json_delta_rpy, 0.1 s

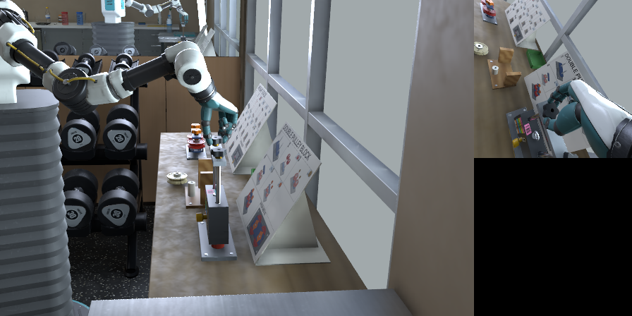R 501 -577 273, 0 0 -100, 90 43 0, 29, tips 15 24 124, 24 69 126, 6 67 125, -10 40 66, -22 39 59. Base. Camera 14 -1905 661, 36 88 -30, 93 -37 2

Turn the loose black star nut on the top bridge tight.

{"arm": {"position": {"x": -0.1, "y": -0.6, "z": -0.1}, "rotation": {"roll": 0.0, "pitch": 0.0, "yaw": -7.6}, "grip": 0.13, "thumb": {"thumb_x": 1.0, "thumb_y": 12.3, "thumb_z": -3.8}, "index": {"index_x": -0.8, "index_y": -4.7, "index_z": -1.8}, "middle": {"middle_x": 0.0, "middle_y": -4.7, "middle_z": -2.8}, "ring": {"ring_x": 0.0, "ring_y": 0.0, "ring_z": -1.9}, "little": {"little_x": 0.5, "little_y": 1.0, "little_z": -1.6}}}
